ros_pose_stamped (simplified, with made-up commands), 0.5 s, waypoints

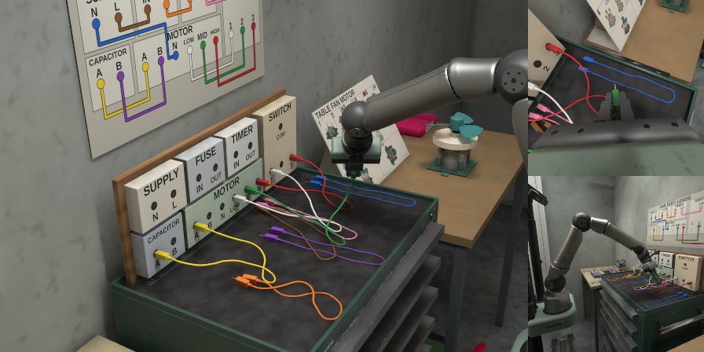R 590 -247 1053, 27 -51 -82, -88 -47 0, 12. Camera -7 1069 1732, 49 -76 -43, -85 -53 -3
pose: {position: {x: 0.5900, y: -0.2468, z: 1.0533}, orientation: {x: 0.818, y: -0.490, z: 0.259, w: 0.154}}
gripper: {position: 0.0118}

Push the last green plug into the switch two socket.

pose: {position: {x: 0.6598, y: -0.2541, z: 1.0619}, orientation: {x: 0.922, y: -0.236, z: 0.299, w: 0.075}}
gripper: {position: 0.0000}
